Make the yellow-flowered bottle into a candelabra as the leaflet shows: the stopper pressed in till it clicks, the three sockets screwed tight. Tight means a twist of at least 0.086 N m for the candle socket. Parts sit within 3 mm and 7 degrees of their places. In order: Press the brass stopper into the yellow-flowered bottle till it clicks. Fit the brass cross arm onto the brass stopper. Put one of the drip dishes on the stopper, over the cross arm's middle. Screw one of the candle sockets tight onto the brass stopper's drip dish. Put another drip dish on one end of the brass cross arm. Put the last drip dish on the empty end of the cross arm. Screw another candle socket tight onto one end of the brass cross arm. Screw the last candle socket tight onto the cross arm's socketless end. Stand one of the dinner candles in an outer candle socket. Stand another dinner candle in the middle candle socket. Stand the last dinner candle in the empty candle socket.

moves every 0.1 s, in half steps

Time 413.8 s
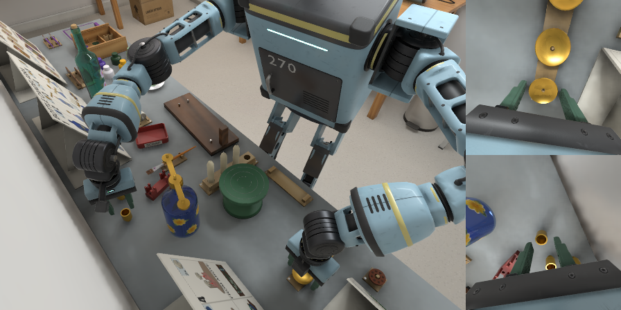C548 R429675364500600500408500460042e447607438 L547685324500600500562500422058e612589332

L500500500500500500460
L500500500500500500490
R500504500 L500494500500500500490
R504514501 L500480500500500500490
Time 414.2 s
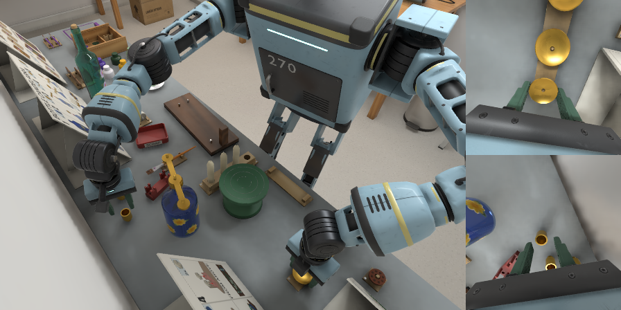C548 R430676364500600500408500460042e447607438 L547684324500600500562500422052e612589332

R505526503 L500460500
R505536503 L498434500
R503540503500500502500 L491418504500496500500e512454503
R501534502 L476410513500490500500
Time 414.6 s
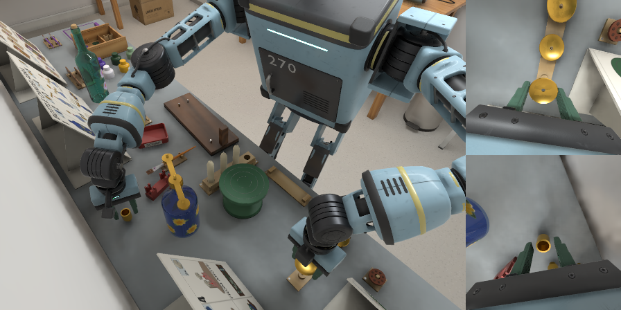C548 R431684365500600500408500460042e449611438 L546669325499600500564500423052e615582332

R500524500 L458412521500482500500
L441422529500474500500
R500504500 L432432535500470498500
L426440540500468498500
